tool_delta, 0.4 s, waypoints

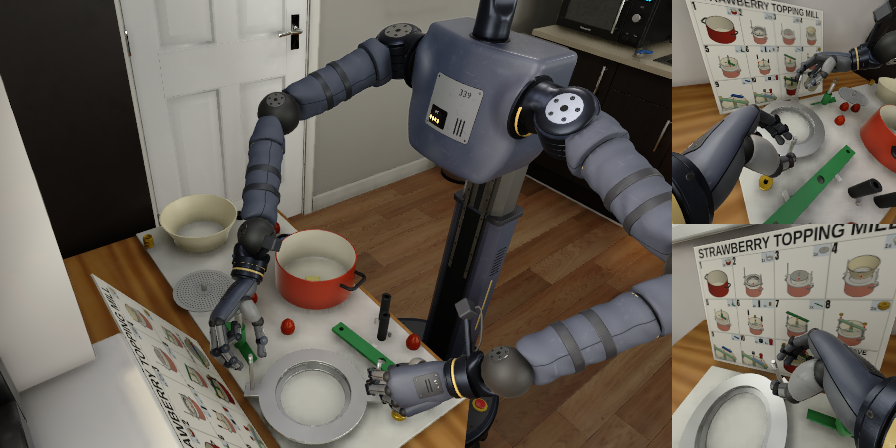R -110 724 578, 42 71 -57, -80 0 -60, 32, tips 15 23 124, 24 70 125, 7 70 126, -9 40 66, -21 39 59. L 129 722 553, -31 71 63, 90 0 44, 20, tips 15 -29 124, 23 -63 125, 6 -63 125, -10 -41 66, -22 -39 60. Camera 827, 4 59 81, 100 -6 0

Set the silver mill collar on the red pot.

R500501513500500500486t500506500i500492500m500490500r500500500l500500499 L500500515500500500488t500496500i500508500m500508500r500500500l500500499
